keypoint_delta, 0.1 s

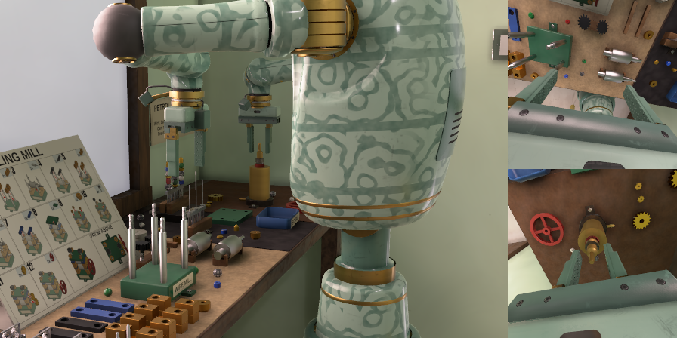R 18 330 2041, 1 100 -1, -96 1 28, 38. L -134 271 1460, -1 100 0, 35 1 93, 110. Base. Camera 491, 0 19 98, 100 -1 0

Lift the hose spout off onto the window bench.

R500510499499501500499501500 L500500500 B500500500
